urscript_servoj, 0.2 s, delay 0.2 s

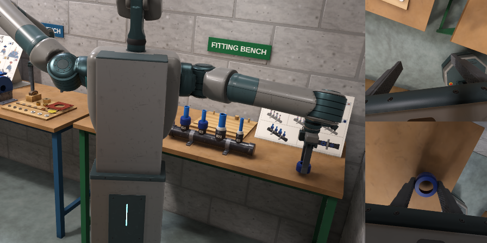R joints 88 128 -106 112 -96 72 -89, 137 -713 32, 0 0 -100, -96 28 0, 57. L joints -41 131 21 101 118 -60 26, 569 447 179, 0 0 -100, 0 -100 0, 128. Torso joints 679. Base. Camera -1213 -61 717, 93 -9 -35, -6 -99 8
servoj([1.5292, 2.2287, -1.8526, 1.9560, -1.6688, 1.2645, -1.5462]) # right
rq_move(142) # right
servoj([-0.7201, 2.2946, 0.3681, 1.7648, 2.0638, -1.0463, 0.4519]) # left
rq_move(0) # left
set_torso([0.679])
set_base([0.000, 0.000, 0.0000])

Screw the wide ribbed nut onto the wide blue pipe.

servoj([1.4790, 2.2331, -1.6038, 2.1049, -1.5756, 1.4447, -1.8123]) # right
rq_move(162) # right
servoj([-0.7233, 2.2949, 0.3681, 1.7644, 2.0627, -1.0437, 0.4522]) # left
set_torso([0.680])
set_base([0.000, 0.000, 0.0004])
